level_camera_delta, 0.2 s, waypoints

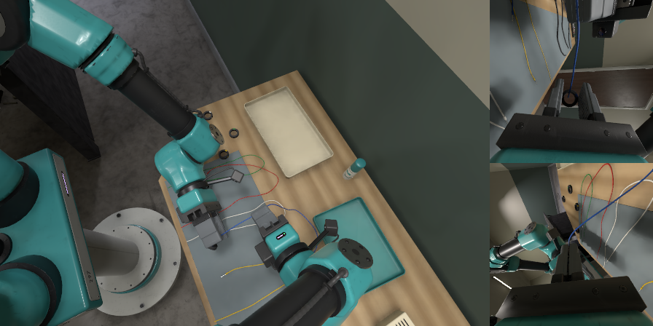R 30 552 105, -46 43 78, 25 90 -35, 0. L -67 576 63, 45 14 -88, -22 -94 -26, 28. Camera 686, -1 93 37, 100 1 0

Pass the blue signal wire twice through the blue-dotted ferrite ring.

R499499496500500500499 L500500500500500500473
